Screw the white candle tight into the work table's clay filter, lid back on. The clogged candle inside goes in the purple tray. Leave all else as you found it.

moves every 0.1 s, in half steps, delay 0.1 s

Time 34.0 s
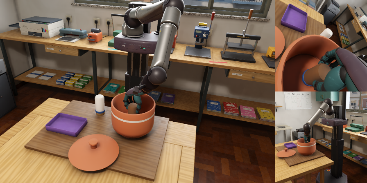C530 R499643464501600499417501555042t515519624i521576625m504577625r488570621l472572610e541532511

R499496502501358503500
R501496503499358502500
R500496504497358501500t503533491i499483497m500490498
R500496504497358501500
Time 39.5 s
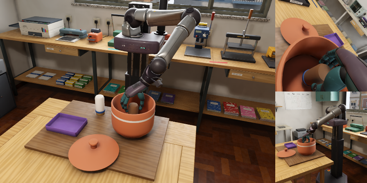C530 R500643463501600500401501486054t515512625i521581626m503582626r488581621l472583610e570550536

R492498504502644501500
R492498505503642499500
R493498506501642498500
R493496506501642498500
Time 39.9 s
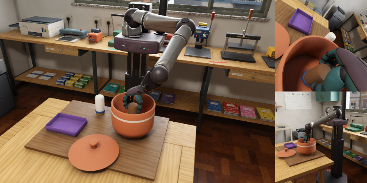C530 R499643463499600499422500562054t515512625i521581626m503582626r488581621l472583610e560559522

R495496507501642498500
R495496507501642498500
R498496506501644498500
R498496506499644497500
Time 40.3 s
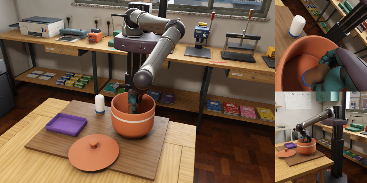C530 R499643464499600500491500600054t515512625i521581626m503582626r488581621l472583610e544558508

R500498506499644497500
R500496506499644497500e456460481
R500498504499644497500
R501496503499642497500
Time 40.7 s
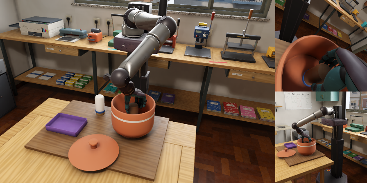C530 R499643465499600500567501574054t515512625i521581626m503582626r488581621l472583610e534552502

R501498503499642497500
R501498503498642499500e512442515
R501498503498642499500
R501498503498642499500e539446532
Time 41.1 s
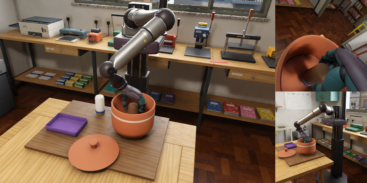C530 R499643465500600501600500502054t515512625i521581626m503582626r488581621l472583610e532544503

R501498503498642499500
R501498503499642502500
R501498503499642502500e566444563
R499498502499642502500e573448572
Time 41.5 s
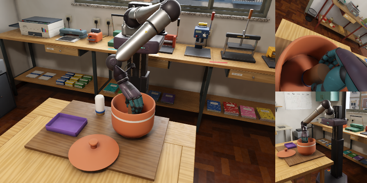C530 R500643465500600500570500428054t515512625i521581626m503582626r488581621l472583610e539534509

R499498502499642502500
R497498501499642502500e561458572
R497498501499642502500
R497498501499642502500
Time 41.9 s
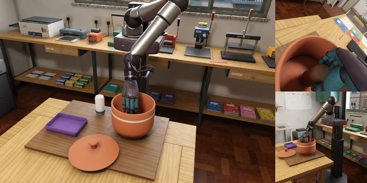C530 R500643464501600500495500400054t515512625i521581626m503582626r488581621l472583610e549526520

R500498500499642502500
R500498500500642500500
R499498502502642501500e490508486
R499498502502642501500t500502500
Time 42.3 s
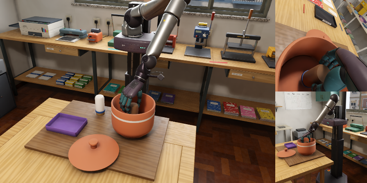C530 R499643463500600499424500436055t515512625i521581626m503582626r488581621l472583610e552521526

R499498502502642501500
R499498504502642501500t500501500e462548441
R499498504503642499500
R497498503503640499500
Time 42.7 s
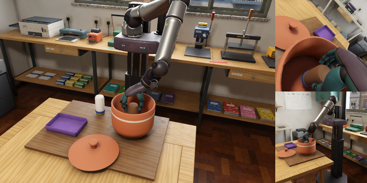C530 R499643463500600499401500512054t515513625i521581626m503582626r488581621l472583610e549526520

R497498503503640499500
R496498505501640498500
R496498505501642498500
R496496505501640496500
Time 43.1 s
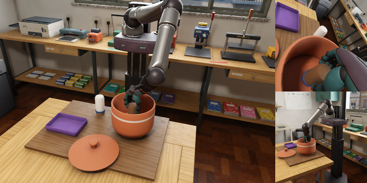C530 R499643464499600499441500581054t515513625i521581626m503582626r488581621l472583610e538534508

R497496503501608496500
R497496503501564496500
hold
hold
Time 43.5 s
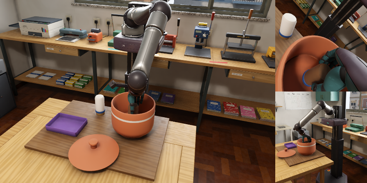C530 R498643464499600500503500600054t515513625i521581626m503582626r488581621l472583610e526537502

hold
R497498501500500500500
hold
hold
Rt500505500i500495500m501494500r500495500l501497499
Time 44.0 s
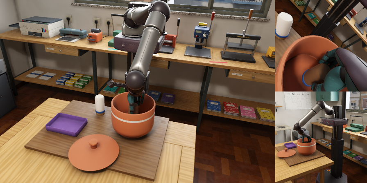C530 R499643464500600500506500600054t515513625i521581626m503582626r488581621l472583610e525537501

hold
Rt500505500i500495500m500494500r500495500l500496500
Rt500505500i501500500m500499500r500496500l500494500
Rt501508499i500496499m500497499r500495500l500494500
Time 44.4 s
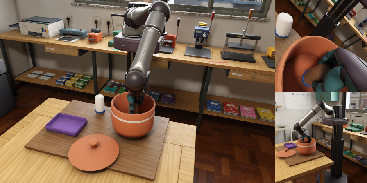C530 R499643464500600500506500600046t515517625i521577626m504578626r488576621l472579609e525537501

Rt501520496i500489498m500493498
Rt502530491i499482496m500489497
Rt502531490i499482496
R499498502500486500500t503532490i499480496m501486496r500498500l500498500
R499496502500446500500
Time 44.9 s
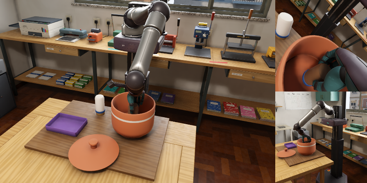C530 R498643464500600500506500600042t515520624i521576625m503578626r488572621l473574609e525537501

R502496501498404499500l500498500
R502496501498374499500t501526493i500483497m501488497
R502496501500362500500t501524494i500484497
R502496501500358500500t500528492i499483496
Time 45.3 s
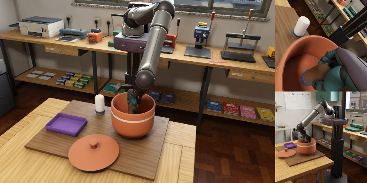C530 R499643464500600500464500593042t516520624i521576625m504577626r488570621l473571609e532536505

R502496501499356502500t501532490i499482496m501488497
R502496501499356502500i499481496
R501496503499358502500
R501496503499358502500i499482496
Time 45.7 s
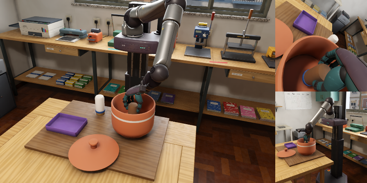C530 R499642463501600500407501537042t516519625i521575625m504577626r488570621l473571609e545528516

R500496504499358502500
R500496504499358502500
R499496504500358500500
R498496506500358500500
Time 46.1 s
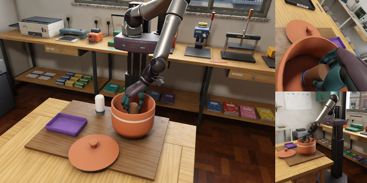C530 R500642463500600500409500458042t515519625i521574625m504576626r488570621l473571609e551521525

R498496506498358499500e500522487
R497496507498358499500
R497496507499358497500e470544448
R495498507501358498500e450548432
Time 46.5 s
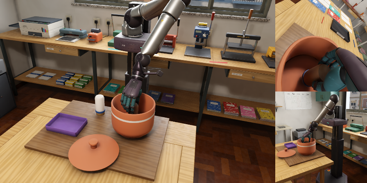C530 R501642464499600500469500405042t516518625i521574625m504576626r488570621l473571609e551523524

R493496506499358497500e437548428
R493496506499358497500e431552427
R492496504499358497500e431554434
R492498504501358498500t500534489
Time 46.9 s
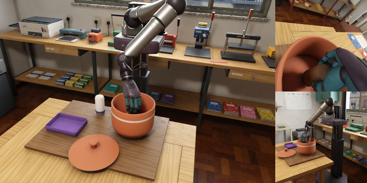C530 R501642465499600500548501412042t516518625i521574625m504576626r488570621l473571609e543531513

R490498503501358498500
R491496501501358498500e454560462
R492496499501358498500e468562471
R492496499501358498500e482562480
